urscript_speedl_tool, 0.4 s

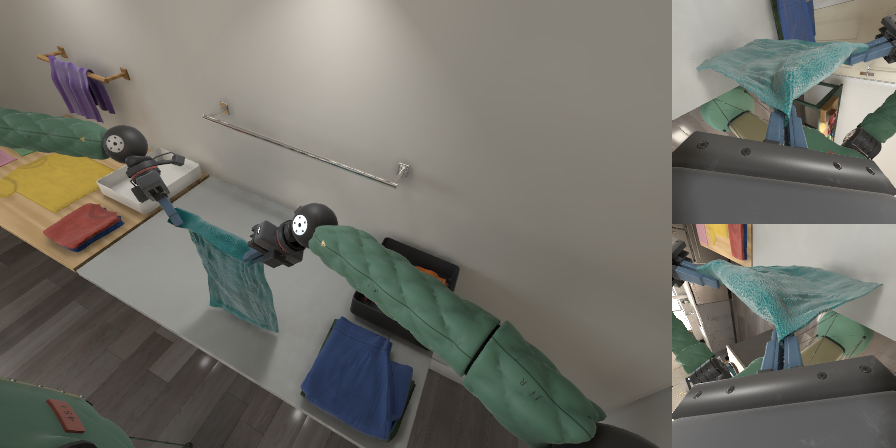R -144 574 454, -68 71 16, 73 68 7, 4. L -343 575 556, 54 71 -46, 36 -68 -63, 4. Base. Camera 1011, 6 70 71, 100 -9 0

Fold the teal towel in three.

speedl(in_tool([0.017, -0.040, 0.049, 0.00, 0.00, 0.00]), a=5) # right
rq_move(241) # right
speedl(in_tool([-0.032, -0.039, -0.039, 0.00, 0.00, 0.00]), a=5) # left
rq_move(241) # left
set_base([0.000, 0.000, 0.000])
